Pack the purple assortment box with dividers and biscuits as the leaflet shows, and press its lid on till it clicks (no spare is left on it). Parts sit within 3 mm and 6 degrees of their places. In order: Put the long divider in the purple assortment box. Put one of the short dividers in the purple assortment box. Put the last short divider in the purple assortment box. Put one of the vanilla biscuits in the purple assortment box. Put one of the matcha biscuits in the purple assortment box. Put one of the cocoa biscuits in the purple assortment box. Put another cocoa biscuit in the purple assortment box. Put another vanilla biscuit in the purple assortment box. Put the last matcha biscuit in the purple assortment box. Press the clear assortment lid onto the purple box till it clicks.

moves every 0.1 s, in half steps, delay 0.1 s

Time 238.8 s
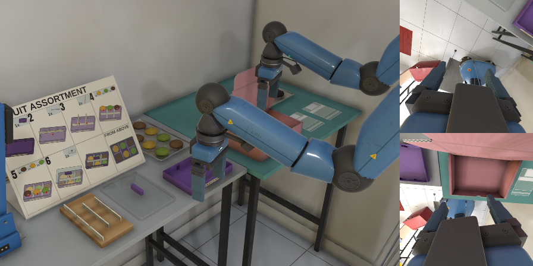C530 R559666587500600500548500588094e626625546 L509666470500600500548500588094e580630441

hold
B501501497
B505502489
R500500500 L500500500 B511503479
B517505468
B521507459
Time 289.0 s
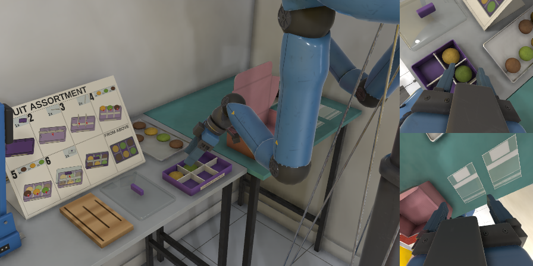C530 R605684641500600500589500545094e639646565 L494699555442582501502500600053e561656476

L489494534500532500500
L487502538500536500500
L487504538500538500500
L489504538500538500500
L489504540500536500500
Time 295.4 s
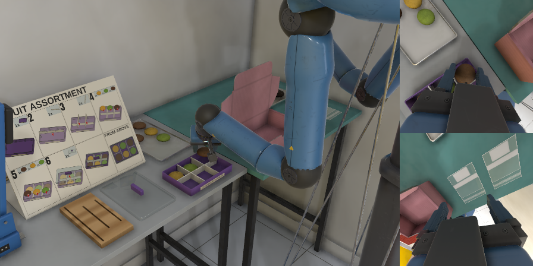C530 R605684641500600500589500545094e639646565 L508700568498582557600500502050e567655471

L500514496500500498500
L500524498
L500526498
L500522498
L500514496
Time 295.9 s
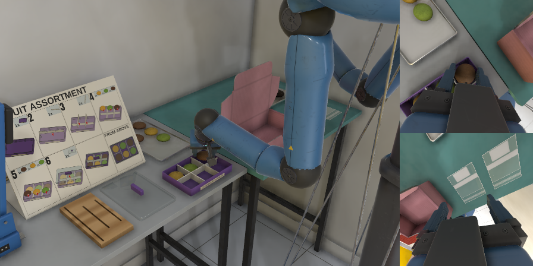C530 R605684641500600500589500545094e639646565 L508705568499582557600499502050e567655472

hold
hold
L502502496500500500503
hold
hold
hold
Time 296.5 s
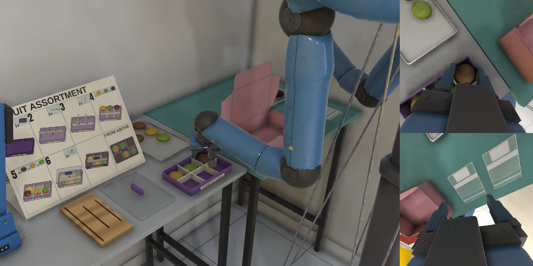C530 R605684641500600500589500545094e639645565 L508705568499582557600500502053e567655472

hold
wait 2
L500486498
L500472498
L492470502500496500500
L480474509500488500505
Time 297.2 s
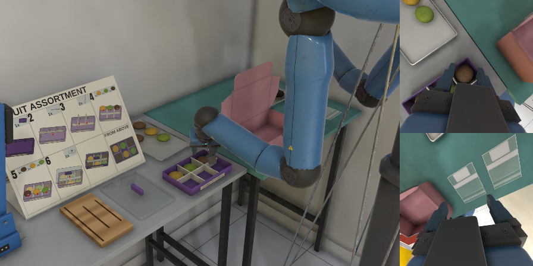C530 R605684641500600500589500545094e639646565 L508700568498582557600500503053e566655472

L462482517500478500500
L451492525500470500500
L445500530500466500500
L441502530502464500500
L441504528502464502500
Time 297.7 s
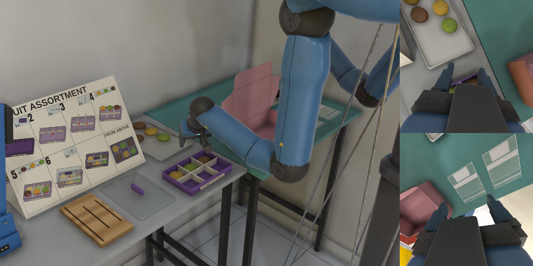C530 R605684641500600500589500545094e639646565 L494698576483582555595499530058e560656479

L443504528500464502500
L443502528500464500500
L441502526500464500500
L443504526500464500500
L443504526500464500500
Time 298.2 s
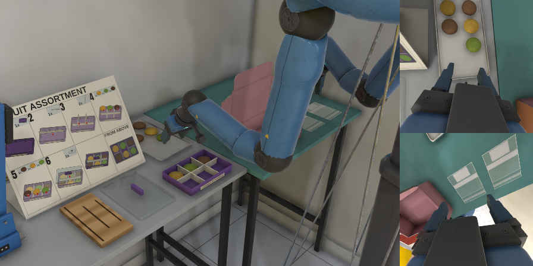C530 R605684641500600500589500545094e639646565 L478699584466582546579500561058e551654490

L443502526500464502500
L443502526500464502500
L445502526500464500500
L445502526500462500500
L445502524500462500500
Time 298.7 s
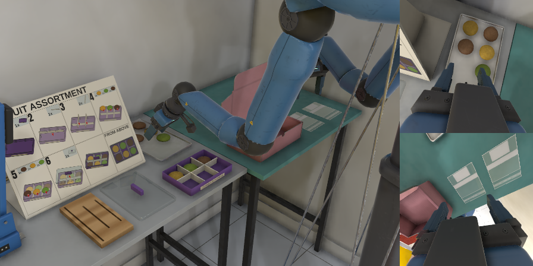C530 R605684641500600500589500545094e639646565 L462700592452582531554500584058e540650505

L445502524500464500500
L445492526502466502500
L447480529504468504500
L459478523504476504500
L470472517506484504500
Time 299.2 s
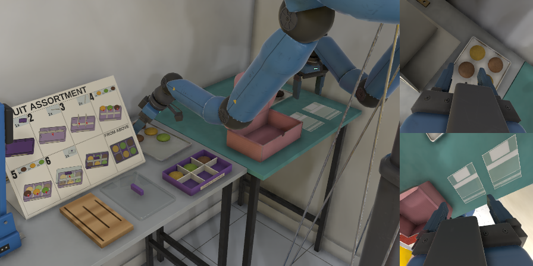C530 R605684641500600500589500545094e639646565 L448700599444582515526500596058e529639521

L482468510
L488464510508498506500
hold
hold
hold
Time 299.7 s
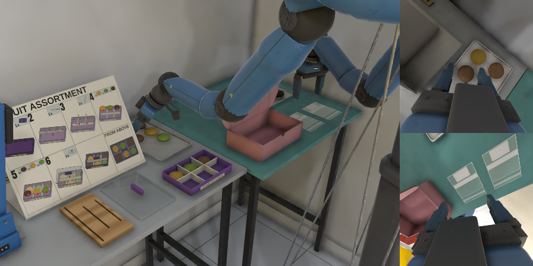C530 R605684641500600500589500545094e639646565 L446701600444582513523500597058e528638523

hold
L490460512
L490458514
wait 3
L490470512
L488478514510498508500
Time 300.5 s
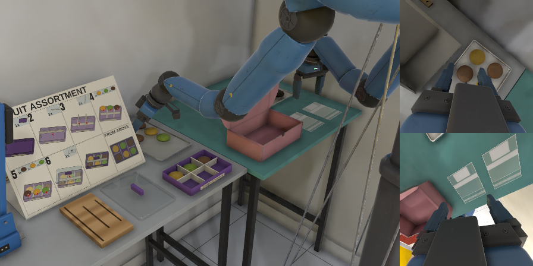C530 R605684641500600500589500545094e639646565 L446700600444582513523500597058e528637523

L487480518512498508500
L485480520512500508500
L483474520512500510500
L485464518
L485452518
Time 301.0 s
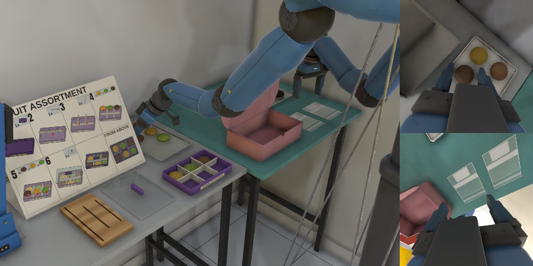C530 R605684641500600500589500545094e639646565 L446708601444582513522500597058e526635526

hold
hold
L483436522512500510497
hold
hold
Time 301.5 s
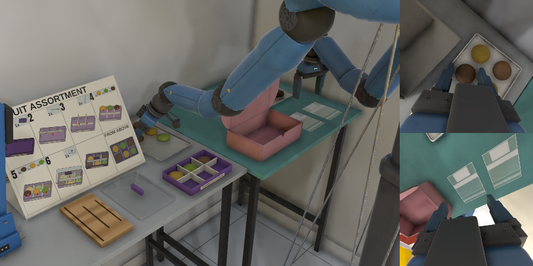C530 R605684641500600500589500545094e639646565 L446709600444582513523500597055e526635526

L481436521514498510497
hold
L483438520514500510497
hold
L483438520512500510497
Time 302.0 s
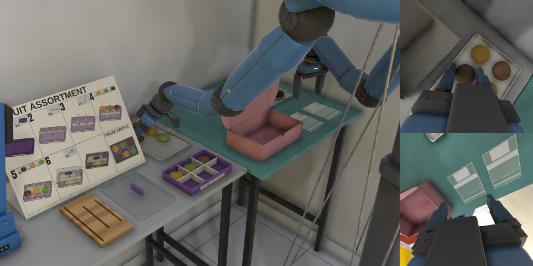C530 R605684641500600500589500545094e639646565 L446709600444582513523500597050e526635525

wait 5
L485440520
hold
hold
hold
L485430518
L488420512510500508500
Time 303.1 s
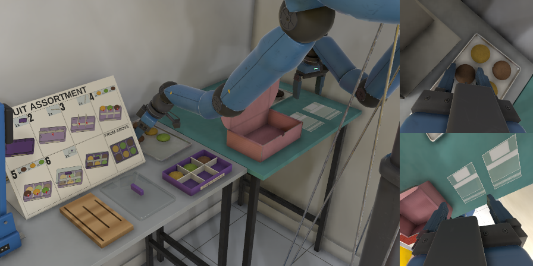C530 R605684641500600500589500545094e639646565 L447709600444582513523500597050e526635525

L502418502508498506500
L524430485506496504500
L553452465504494502500
L573470450502492502500
L580484442502492502500
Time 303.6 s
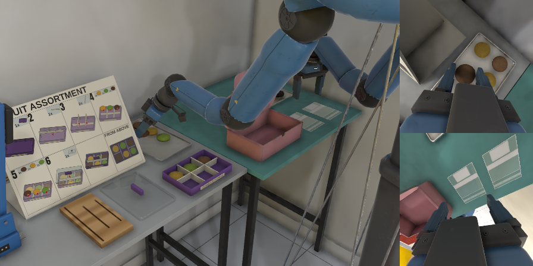C530 R605684641500600500589500545094e639646565 L456700593444582511520500598050e537646513

L578494436500490502500
L576506426498490500500
L570508420500490500500
L564508412500490500500
L558508408498492500500
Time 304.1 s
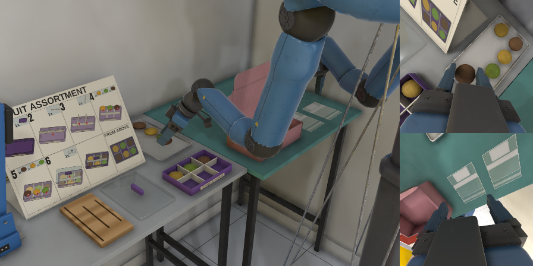C530 R605684641500600500589500545094e639645565 L474698577443582508512499599050e549653498

L553506404498492500500
L549506403500490500500
L543506403500490500500
L539506403500492500500
L537506403500492500500
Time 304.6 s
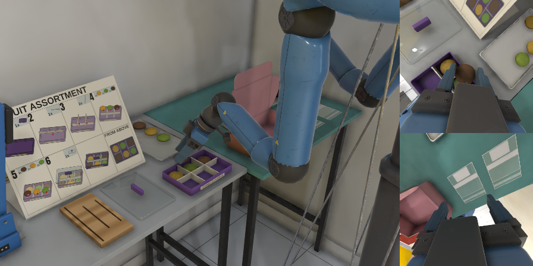C530 R605684641500600500589500545094e639645565 L488699552442582503504500600050e562656475

L534506409498492500500
L524504431
L515504456500496500500
L507504476
hold
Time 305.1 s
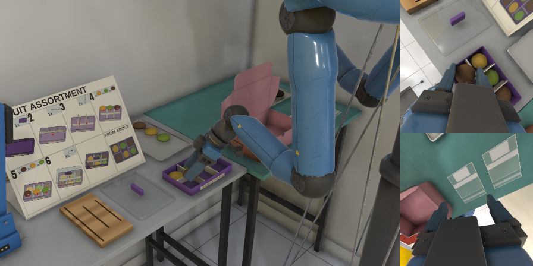C530 R606684641500600500589500545094e639645565 L496700531443582499498500600050e572652458

hold
hold
hold
hold
L502504496
hold
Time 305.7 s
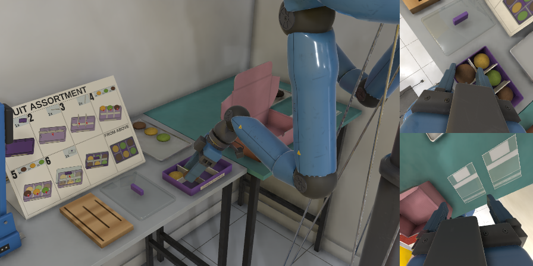C530 R605684641500600500589500545094e639645565 L496700531443582499498500600050e572652458

hold
hold
L500516500
L498528500
L500528500
L500522498
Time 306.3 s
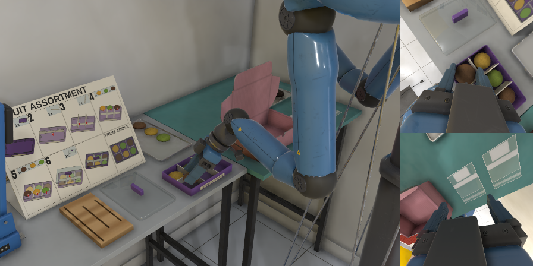C530 R605684641500600500589500545094e639646565 L495703532443582499498500600050e572653458

L502514498
hold
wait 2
L500504496500500500503
hold
hold
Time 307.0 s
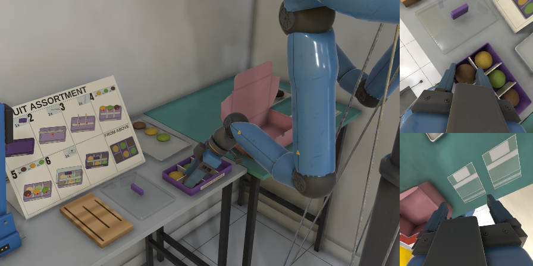C530 R605684641500600500589500545094e639645565 L496705532442582499498500600050e572653458

hold
hold
hold
L502488498
L500474500500502500500
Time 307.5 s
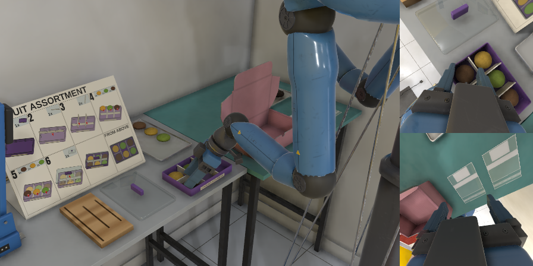C530 R605684641500600500589500545094e639646565 L496705532442582499498500600052e572653458

L494470512500508500500
L487474528500514500506
L475484555500522500500
L466494575500532500500
L460500585502536500500
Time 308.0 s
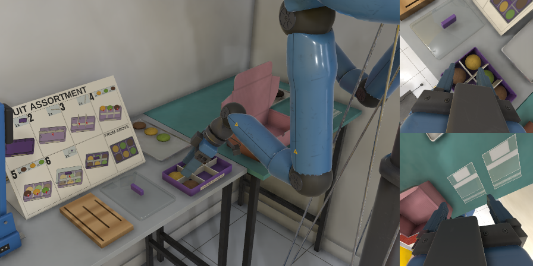C530 R606684641500600500589500545094e639646565 L491698541443582506512501599059e568654466

L460502585502536500500
L462504585500538500500
L464504585500538500500
L464504585500538500500
L464502585502538500500
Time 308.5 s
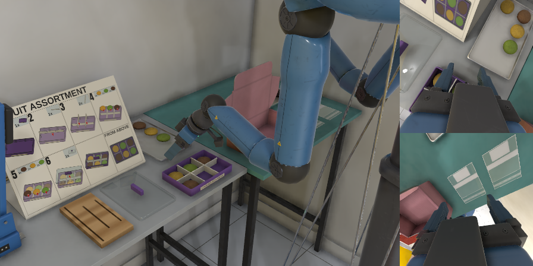C530 R605684641500600500589500545094e639646565 L480699565449582526545501589059e558656482

L464502583502536500500
L464504583500536500500
L466504583500538500500
L466502583500538500500
L466502583500536500500
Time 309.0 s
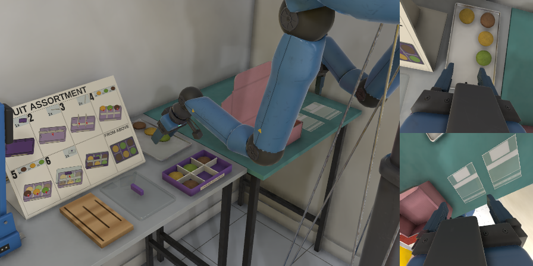C530 R605684641500600500589500545094e639646565 L470700589461582542574501568059e544652499

L466502581502536500500
L468502579502536500500
L468490575502534502500
L474480561504526504500
L483480538504516502500
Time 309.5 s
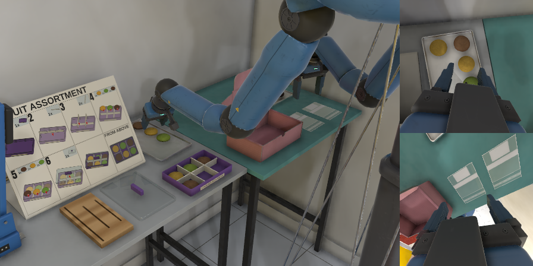C530 R605684641500600500589500545094e639646565 L460699612476581553592501540059e528641516

L490480518504508502500
hold
hold
hold
hold
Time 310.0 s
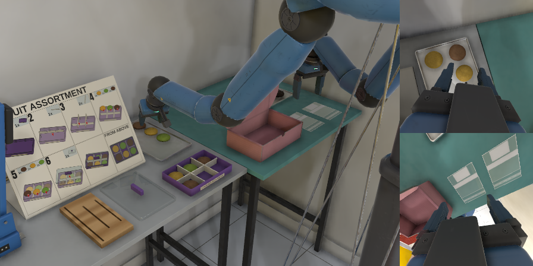C530 R605684641500600500589500545094e639646565 L460701615480582554594500535059e526639518

hold
L492468510
L492466512506500506500
hold
hold
hold
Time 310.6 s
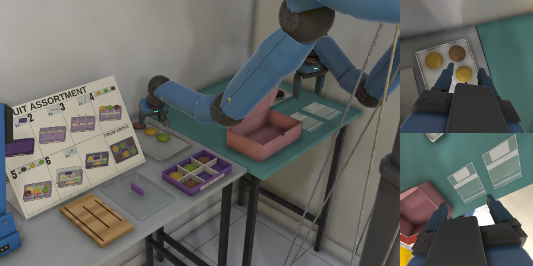C530 R605684641500600500589500545094e639646565 L460700615480582554594500535059e526639519

L490484510
L486496512508500506500
L486494514510500508500
L486486514
hold
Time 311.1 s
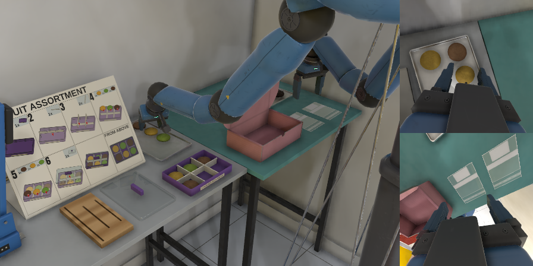C530 R605684641500600500589500545094e639646565 L459708616480582554594500535059e524637520

hold
hold
L485444518510500510497
L485446518510500510496
hold
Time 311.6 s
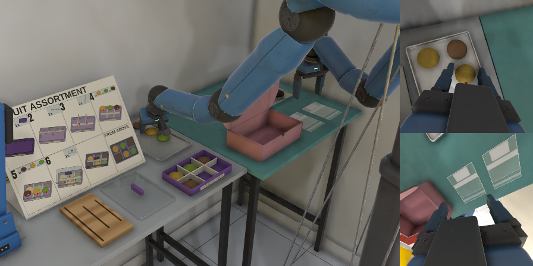C530 R605684641500600500589500545094e639646565 L459709615480582553593500536059e524637521

L485446518
L485444518510500508497
hold
L485444518512500510497
hold
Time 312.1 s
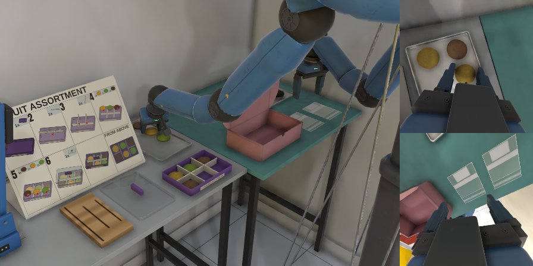C530 R605684641500600500589500545094e639646565 L459709615480582553593500536050e524637520

hold
L485448518510502508497
hold
hold
hold
L488436514508498508500
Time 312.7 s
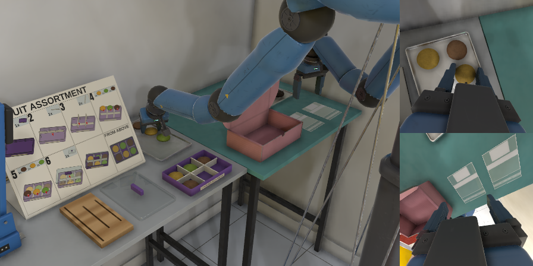C530 R606684641500600500589500545094e639645565 L459709615480582554594500535049e524637521

L492426510
L502426496506492506500
L515440472504484502500
L531460449502476500500
L540474437502468502500
